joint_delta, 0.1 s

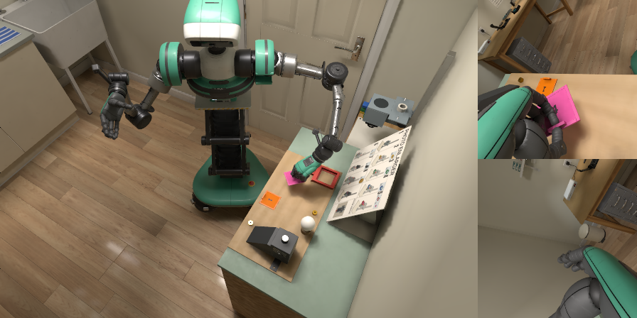R joints 30 35 24 137 47 -82 125, 473 -303 1317, 74 65 16, 64 -63 -43, 96, tips 15 -12 123, 21 106 124, 4 106 125, -13 107 122, -28 104 102. L joints 67 81 -73 95 117 -62 -70, 449 362 919, 4 5 -100, -31 95 3, 0, tips 17 -39 106, 19 -57 107, 6 -45 63, -10 -42 56, -22 -42 51. Torso joints 286. Base. Camera 1185 150 2064, -59 -5 -81, -2 100 -4

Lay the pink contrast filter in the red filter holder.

L490541497549468568599500t501496499i500504497m500500500r500500500l501500500 B500500500
